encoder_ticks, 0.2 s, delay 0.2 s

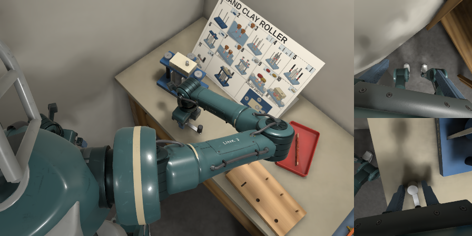R joints 43 71 -74 109 -114 68 -8, 355 -353 16, 0 0 -100, 75 -66 0, 40. L joints -1 9 -41 122 1 -106 30, 295 62 21, 17 -3 -99, -21 -98 -1, 110. Torso joints 413. Base. Camera -110 -255 981, 44 -6 -89, -8 -100 3
2536,2858,1204,3287,748,2821,1953,40,2034,2150,1576,3431,2056,839,2395,110,413,0,0,2048

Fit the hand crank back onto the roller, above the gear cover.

2536,2858,1205,3287,748,2821,1953,31,2034,2151,1576,3432,2055,839,2394,110,413,0,0,2048
